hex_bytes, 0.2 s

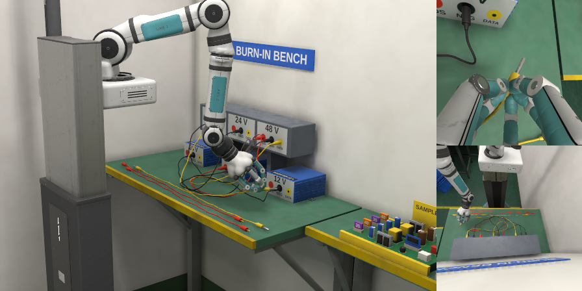R 154 663 1974, 67 74 7, -13 21 -97, 8, tips 0 -12 146, 10 -3 145, 7 9 145, -5 12 146, -11 -5 146. Base. Camera 752, 0 25 97, 100 -1 0

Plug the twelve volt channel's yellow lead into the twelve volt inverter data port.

82F7A48718F27A76CCFFF800800800800800800800800800800800800800800800800800800
